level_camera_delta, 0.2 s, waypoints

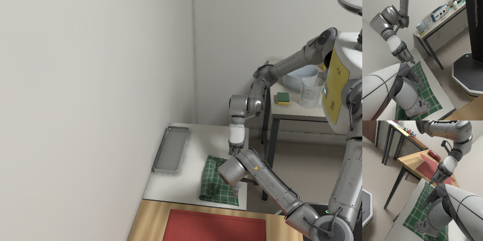R 200 994 1080, 0 100 0, -21 0 -98, 21, tips 14 25 134, 16 77 135, 7 47 80, -11 43 71. L 162 995 885, 0 100 0, -19 0 -98, 21, tips 14 -25 134, 16 -76 136, 7 -47 80, -11 -43 71. Base. Camera 1828, -3 59 81, 100 5 0

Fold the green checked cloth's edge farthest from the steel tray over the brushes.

R503516497500499500499t500500500i500500500m500499500r500500500 L503516498501500500499t500500500i500500500m500500500r500500500 B500500500
